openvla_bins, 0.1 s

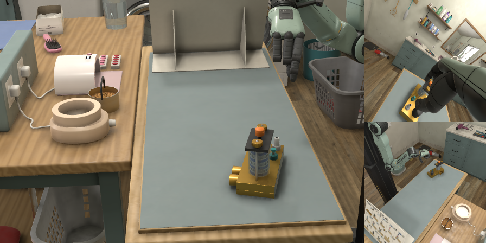R 272 -122 1507, 1 98 20, -9 20 -97, 38, tips 20 16 148, 20 95 150, 8 52 89, -13 48 79. Base. Camera 808, -3 -90 -44

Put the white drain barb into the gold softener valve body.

done
